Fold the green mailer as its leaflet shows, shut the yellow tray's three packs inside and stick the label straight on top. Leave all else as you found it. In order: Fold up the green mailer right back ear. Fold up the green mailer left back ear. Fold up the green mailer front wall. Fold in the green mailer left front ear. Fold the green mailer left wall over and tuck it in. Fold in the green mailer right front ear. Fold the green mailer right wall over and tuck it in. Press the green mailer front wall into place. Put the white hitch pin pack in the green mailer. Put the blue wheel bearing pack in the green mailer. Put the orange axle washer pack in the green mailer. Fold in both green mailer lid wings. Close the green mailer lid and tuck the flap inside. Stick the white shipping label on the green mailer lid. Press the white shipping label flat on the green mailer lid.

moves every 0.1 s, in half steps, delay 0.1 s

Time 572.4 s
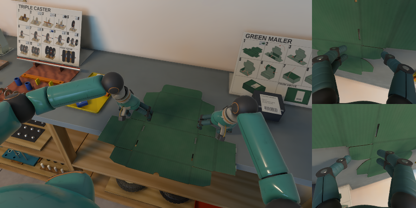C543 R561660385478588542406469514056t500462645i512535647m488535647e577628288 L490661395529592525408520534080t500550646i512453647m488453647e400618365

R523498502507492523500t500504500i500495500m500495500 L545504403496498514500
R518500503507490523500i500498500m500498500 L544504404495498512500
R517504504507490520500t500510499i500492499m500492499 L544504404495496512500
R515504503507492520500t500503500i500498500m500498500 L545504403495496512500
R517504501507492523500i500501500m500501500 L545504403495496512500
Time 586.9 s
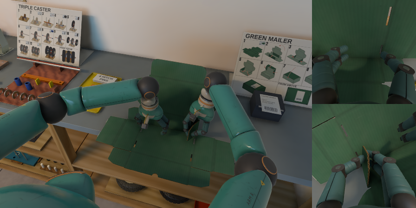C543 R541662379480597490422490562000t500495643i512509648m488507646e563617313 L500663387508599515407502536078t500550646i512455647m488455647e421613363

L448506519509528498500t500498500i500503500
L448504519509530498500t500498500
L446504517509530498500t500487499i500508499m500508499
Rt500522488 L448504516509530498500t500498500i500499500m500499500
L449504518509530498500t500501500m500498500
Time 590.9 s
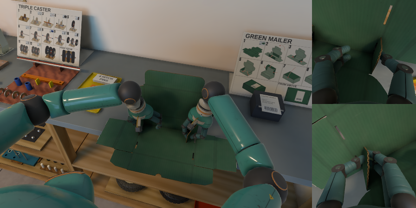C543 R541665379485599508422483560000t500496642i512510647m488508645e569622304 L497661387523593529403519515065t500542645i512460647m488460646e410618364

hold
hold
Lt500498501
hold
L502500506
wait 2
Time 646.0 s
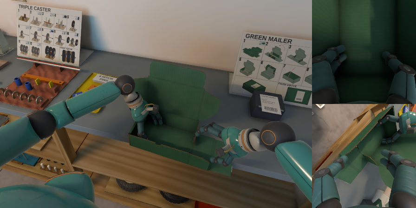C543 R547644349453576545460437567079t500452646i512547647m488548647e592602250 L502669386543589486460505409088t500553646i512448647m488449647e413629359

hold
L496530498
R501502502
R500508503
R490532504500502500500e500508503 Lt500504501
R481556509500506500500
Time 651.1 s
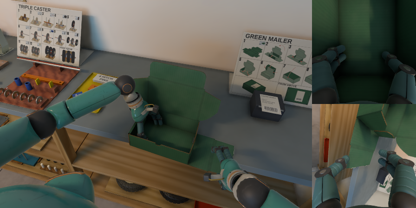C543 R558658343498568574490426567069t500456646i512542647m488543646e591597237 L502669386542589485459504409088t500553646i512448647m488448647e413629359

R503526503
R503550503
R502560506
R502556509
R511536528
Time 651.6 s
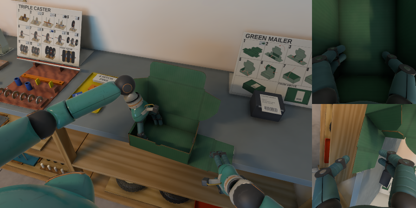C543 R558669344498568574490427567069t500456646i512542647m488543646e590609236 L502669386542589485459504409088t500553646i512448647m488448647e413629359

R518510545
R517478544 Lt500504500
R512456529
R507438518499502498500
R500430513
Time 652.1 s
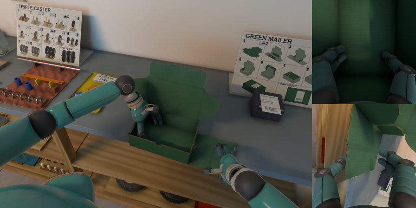C543 R562662352498568573490427567070t500455645i512542647m488543646e592606243 L502669386542589486460504409088t500553646i512448647m488448647e413630359

R492428515499502498500 Lm500495500
R482428519499502498500
R471432522497504497500
R461440526496504498500t500502500
R454448529494506500500
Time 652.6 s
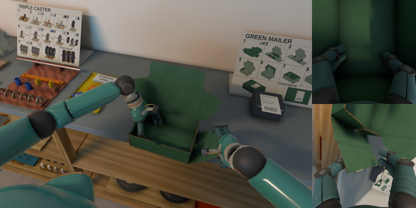C543 R556643357502569572491428569071t500455645i512542647m488543646e592601251 L502669386542589486460504408088t500553646i512448647m488448647e413630359

R449454533490506501500
R444464536486506502500t500502500
R439474539484508503500
R440486538481508506500
R447496533480510507500t500502500
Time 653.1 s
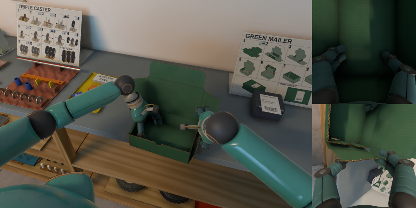C543 R540634365505578562498438578070t500456646i512542647m488543646e588609278 L502669386542589486460504408088t500553646i512448647m488448647e413630359

R454510529478512508500t500502500
R458522528477512510500
R465534527474512509500
R471542525468512509500 Lt500505499
R480550523467512507500
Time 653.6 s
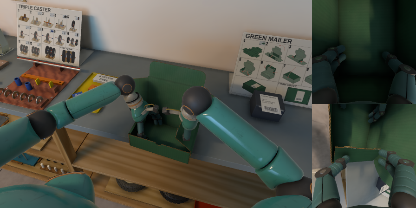C543 R530640371504591541511459590068t500458645i512542647m488543646e578612298 L502669386542589486460505409088t500553645i512448647m488448647e413630359

R484554519468510506500 Lt500505500
R492556512471510506500t500499500
R498556510474508504500
R507556508474508501500t500498500
R510556505476506500500
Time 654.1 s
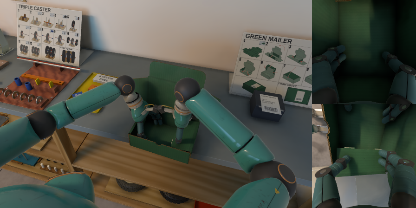C543 R528655374503599515520485597068t500458645i512542647m488543646e569616307 L502669386543589486460505408088t500553645i512448647m488448647e413630359

R515554503478504496500t500497500 Lm500496500
R518554500481502493500
R520550499485500492500
R519544497489500491500 Lt500505501
R520526496493500492500 L493530501
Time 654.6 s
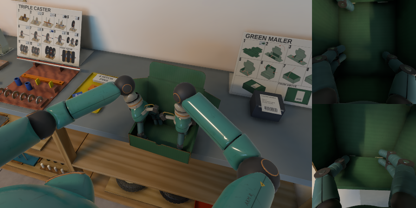C543 R532667373509600497522501598070t500456645i512542647m488543646e565619311 L502669386543589486460505408088t500553645i512448647m488448647e413630359

R522510494 L490530501
R526504493t500499501 L487530503
R533504493 L485530505
R533504493 L481530506t500506500
R530504492 L481530506
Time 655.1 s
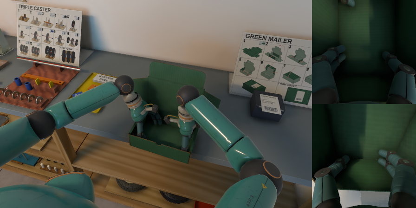C543 R537668371509600496523502597070t500456646i512542647m488543646e567619309 L502669386543589485460504409089t500553646i512448647m488446647e412630359

L484530506m500498500
R514502498 Lm500499501
Lm500500501
Lt500499500
Lm500501500
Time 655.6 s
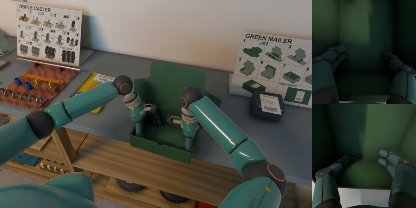C543 R538668370510599496522502597070t500456646i512542647m488543646e568619308 L501669386543589486460505409094t500558645i512448647m488446647e411630359

R506502500t500498499 Lt500497500
R494496502 Lt500496500m500502500
R484484503e497484508 Lt500495500
R483450504e506450513 Lt500494501m500503500
R492418507t500501500e513420512
R504406505501500504500e517412504 Lt500493501m500504500
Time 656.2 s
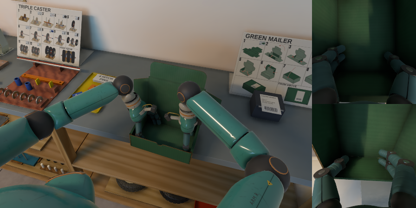C543 R536658370510599497522501598071t500455645i512543647m488543646e569609310 L501669386543589486460505409094t500557645i512448647m488445646e411630359

R512412505502500509500e519426494 Lt500492501m500505500
R524454506503498513500e521464482 Lt500491501m500506500
R531496508505496515500 Lt500491502
R524508506504498510500 Lt500490502m500508501
Lm500508501
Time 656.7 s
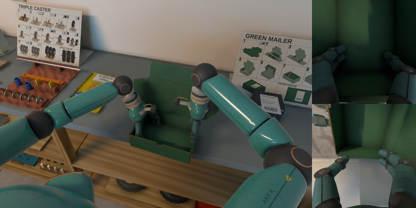C543 R541647371500600500520500598070t500455645i512543647m488543646e574600306 L501669386543589485459504409093t500557645i512448647m488445646e411630359

Lt500489501m500508501
Lt500488501m500509501
Lm500510502
R501502504 Lt500487502
R500508506 L494528505t500486502m500511502
R500520506498502501500 L495524504
R500528506 L495522504t500485501m500512501
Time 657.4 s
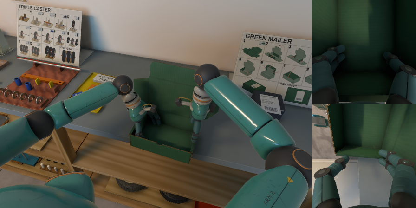C543 R541648372500600500521500598070t500455645i512543647m488543646e574601306 L500669386543589485459504409092t500556646i512448647m488445646e411630359

R501528504 L498518504
R500524503 L501516502t500489500
R500530500 L503514500
R502534499 L503512500t500492500
Rt500501501m500501501 Lt500494500
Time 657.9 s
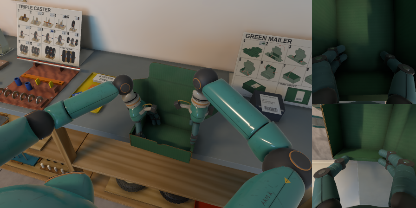C543 R540651372500600501521499598070t500455645i512543647m488542646e573602306 L500669386542590486459505409080t500547646i512448647m488451647e412630359

Rm500501502 Lt500497500m500504500
Lt500498500
Lt500499500m500503500
R502536499m500501502 Lt500501500m500502500
R502542499 Lt500502500m500501500
R503546497t500501502 Lt500503500m500500501
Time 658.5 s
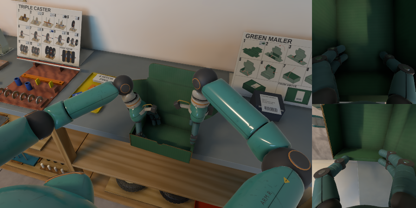C543 R540651372501600501521499598070t500455645i512543647m488542646e573602306 L501669386542590486459505409080t500547645i512448647m488452647e412630359

Rm500502503 Lt500504501m500499500
Rt500502502 Lt500505501m500498500
R503546497m500503503 Lt500506501m500497500
Lt500507500m500497500
R505532496t500493501i500509500m500513502 L503500500501502502500t500501500i500502500m500501500
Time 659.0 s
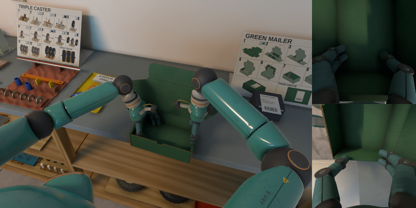C543 R540651372501600501521499598070t500455646i512543647m488542646e573602307 L501669386542590486460505409081t500548646i512448647m488451647e412630359

R505504493t500484501i500515500m500523501 L509478498501504502500t500496500i500506501m500505500
R497486481500490500500t500480500m500526500 L509452498503506503500t500488499i500510500m500510500
R480478467503476497500t500488499m500521498 L503430500504504505500t500486499i500511500m500512500
R464478455506468495500t500498498m500502498 L492426499505502506500t500505500i500499500m500497500e503450516
R458494449506466492500t500502499m500493499 L487432498504502507500t500510500i500495500
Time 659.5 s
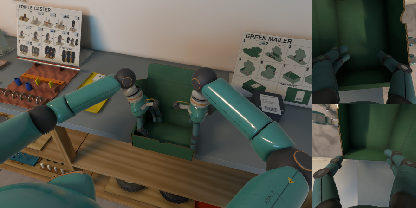C543 R538647368503600502510497599107t500438646i512557647m488567647e576600304 L501658386539591487456505410061t500538645i512458647m488460647e413622363

R459502453503466492500i500501500m500492500 L490442501504504510500
R475506471502478496500t500501500m500495500 L496468501502504506500
hold
L498508501498502501500t500501500
hold
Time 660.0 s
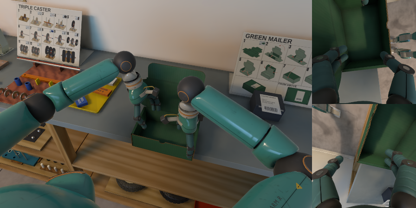C543 R531647360507600507490494599101t500440645i512558647m488558646e577600302 L499647386534593488454506411079t500548645i512453647m488453647e414616364

hold
R486500481502486496500 L497490500504508502500
R470500462505474493500 L494478500508516506500
R465500456505468493500 L493476501509518508500
R465504456503468492500 L493482501509520508500
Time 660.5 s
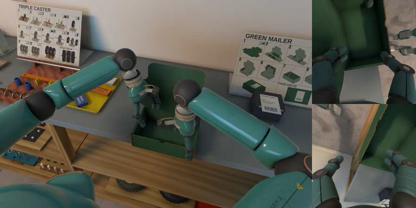C543 R527646355509599510478492597100t500441645i512558647m488558646e578600301 L498644386531595490447508416079t500549646i512452647m488452647e416612365

R463504458505466490500 L493486501511522506500
R462506459505464490500 L494488502512524505500
R465510469505464490500 L493492501511526506500
R469518482503464492500 L493494501511528506500
R475526495505464493500 L494494502514528507500
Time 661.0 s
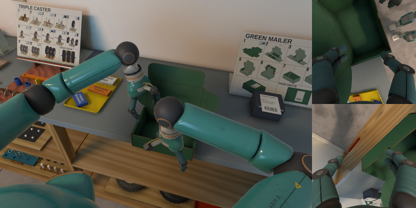C543 R517647345513597519446491584100t500441645i512558647m488558646e576601303 L496639386523597494429513431079t500549646i512452647m488452647e417607366

R480530504506464492500 L493494504514526507500
R482534513505464490500 L494494502512526505500
R482536516506464492500 L493496501512526505500
R483536517506464492500 L493496501511526506500
R483536517508464491500 L494494502511528506500
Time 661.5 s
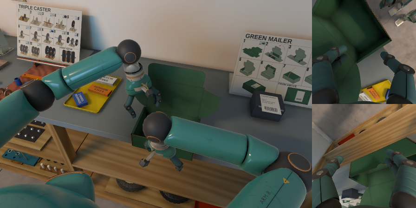C543 R512655348513595529421492560100t500441645i512558647m488558646e574605305 L494638387517598501413516453079t500549646i512452647m488452647e416604366

R484536519508464491500 L494494502512528505500
R484536519506464492500 L491494502512526505500
R484536519506464492500 L493494501512526505500
R486534520506466492500 L494494502511524506500
R496522522503478495500 L496498501507516505500
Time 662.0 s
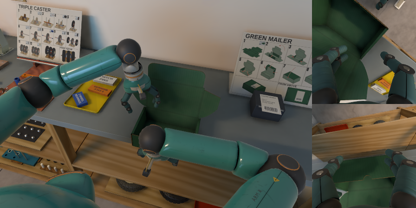C543 R508665353510592539405497530100t500441645i512558647m488558646e572610306 L492636388514599509404515479079t500549646i512452647m488452647e415602367

R506508529
R512502535500498500500 L500502500
R514500541
R517500544500498500500
R518500545500496500500
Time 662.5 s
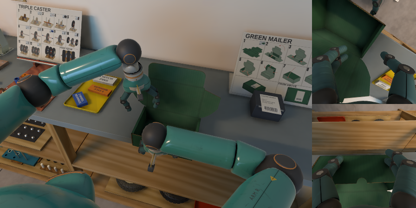C543 R510667362508591540403499523100t500441645i512558647m488558646e572609307 L492635388513599510402514483079t500549646i512452647m488452647e415601367

R518502545500496500500
R516502547501496502500e497490505
R515500545501494502500
R516498539
R505486509
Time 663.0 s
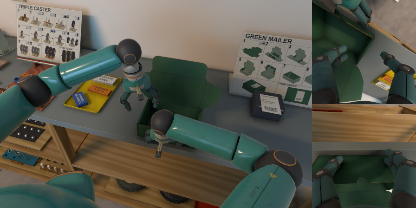C543 R514667375506591540402498518100t500441645i512558647m488558646e571607308 L492635388513599510402514483079t500549646i512452647m488452647e415601367

R498470476
R511454464495502504500
R532444470490504506500
R547440475487504509500
R553438478486506512500
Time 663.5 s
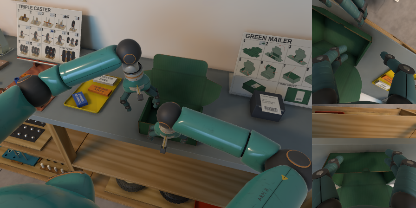C543 R519656369503593536402496520100t500441645i512558647m488558646e577599302 L492635388513599510402514483079t500549646i512452647m488452647e415601367

R554436480485506513500
R550438481485506510500
R529462488491504505500
R510488496
hold
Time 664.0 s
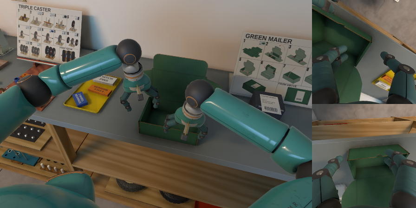C543 R530642364497596526404490525100t500441645i512558647m488558646e582592294 L492635388513599510402514483079t500549646i512452647m488452647e415601367

hold
R500500500500500500500
hold
L499500498
L499498496
hold
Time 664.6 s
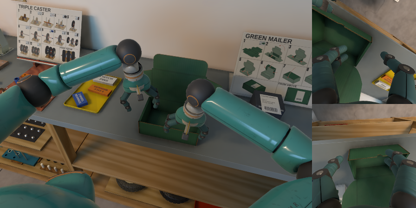C543 R530642364497596526404490525100t500441645i512558647m488558646e582592294 L492635388513599510402514483079t500549646i512452647m488452647e415601367

hold
hold
R501494480497500503500 L466498482500498500500e455486509
R503484458493498504500 L432496464500496500500e415476515
R504478449493498504500 L417494456500496500500e406478510
R504480449493500504500 L417496453500496500500e413492504
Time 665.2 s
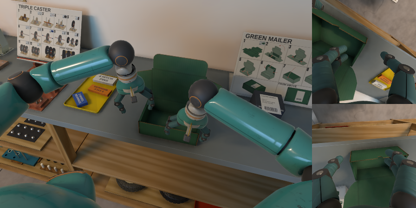C543 R530640359495597523404489525100t500441645i512558647m488558646e584589290 L483634383513599511403515482079t500549646i512452647m488452647e401598369

R505482451491500505500 L418496454500496500500e416496498
R505482451491498505500 L420496456498496501500e415482494
R505480451493498504500 L418494457498496501500e417476490
R504482449491498502500 L418494454497496500500e419486486
R504482449490498504500 L418496454497496500500
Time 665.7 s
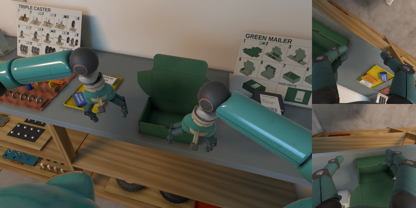C543 R531635345491598517404487524100t500441645i512558647m488558646e588585280 L460633371513599512404515478079t500549646i512452647m488452647e378594367

R505482454493500504500 L425496459498496501500
R504490470495500504500 L454498474
L485500492
hold
hold
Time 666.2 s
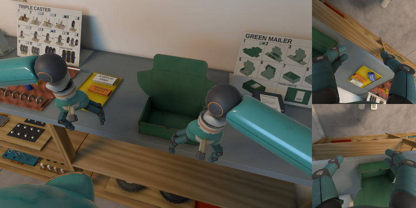C543 R532632336488599512404486524100t500441645i512558647m488558646e589583275 L447632363512599511404515476079t500549646i512452647m488452647e368594364

hold
hold
R499498498
R497498500 L500500500
R497498500
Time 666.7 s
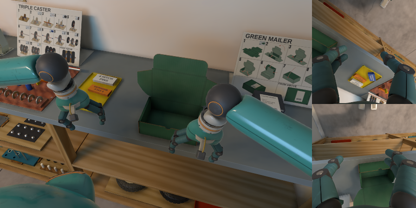C543 R532632336488599512404486525100t500441645i512558647m488558646e589583275 L448632364512599511404514476079t500549646i512452647m488452647e368593364

hold
hold
hold
B506497500
B517492500
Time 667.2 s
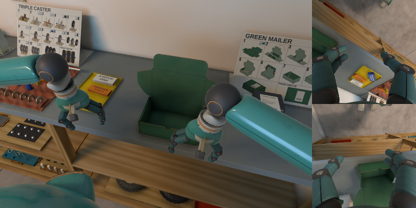C543 R532631337488599512404486524100t500441645i512558647m488558646e589583276 L448632364512599511404515476079t500549646i512452647m488452647e369593364

B531487500
B543482501
B551478501
B554476500
B551477500
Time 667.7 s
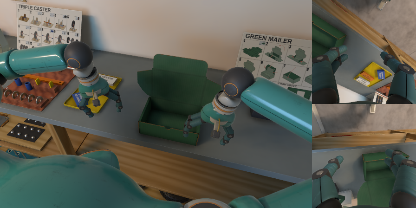C543 R548632357488599512404486524100t500441645i512558647m488558646e605583296 L464632384512599511404514476079t500549646i512452647m488452647e385593383

B545481500
B534485501
B521491501
B508497500
R496496493
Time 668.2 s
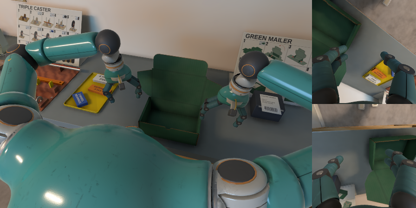C543 R560632371488599512404485524100t500441645i512558647m488558646e617583309 L476633398512599511404514475079t500549646i512452647m488452647e396593397

hold
hold
hold
hold
hold
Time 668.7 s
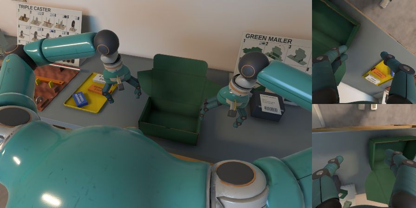C543 R559632370488599512404486524100t500441645i512558647m488558646e616583309 L475632397512599511404514476079t500549646i512452647m488452647e396593397

L497502505500498500500t500501500i500499500m500499500
L482510537498486501500t500502500i500498500m500498500
L466518571496474501500
L458522586494468502500
L460522588494468502500
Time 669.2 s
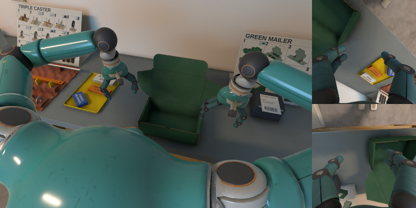C543 R559632370488599512404486524100t500441645i512558647m488558646e616583309 L469636409509599510409512460083t500551646i512451647m488451647e391595395

L460522588496468501500
L460522588496468501500
L458522586496468501500
L458522586497468503500
L461522586497468503500
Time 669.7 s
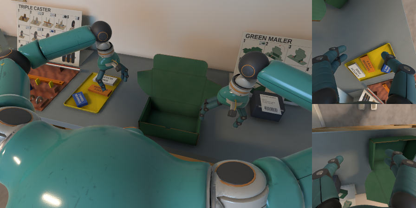C543 R559631370488599512404486524100t500441645i512558647m488558646e616583309 L458642433505600507425508434083t500551646i512451647m488451647e390597394

L461522586497468503500
L460522588496466501500
L460522588496468501500
L460522588497468503500
L463520585497468503500
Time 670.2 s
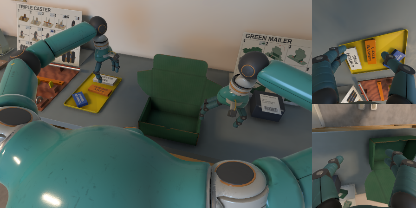C543 R559631370488599512404486524100t500441645i512558647m488558646e616583309 L447648457502600502449503414083t500551646i512451647m488451647e399599398

L468516573497472503500
L473514560498478501500
L475512553498482501500
L483508536498486501500
L495504515
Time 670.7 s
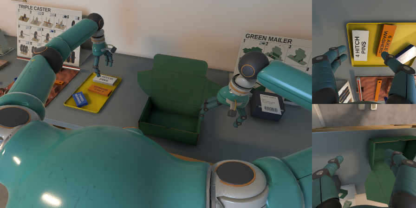C543 R559631370488599512404486524100t500441645i512558647m488558646e616583309 L440652473501600499467499406083t500551646i512451647m488451647e417597402

hold
hold
L497524503t500497500i500501500m500501500
L495548507501502502500t500494500i500505500m500504500
L497556505
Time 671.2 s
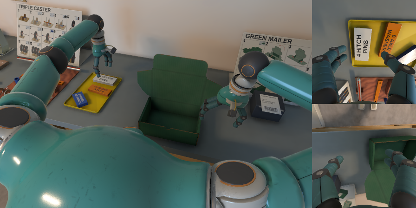C543 R559632370488599512404486524100t500441645i512558647m488558646e616583309 L439657474500600500467500406079t500548646i512452647m488452647e419599402

L497548505i500505500m500504500
L497542503i500505500m500505500
L500532500i500505500
L500518497t500498500i500505500m500505500
L498508494t500496500i500505500m500505500
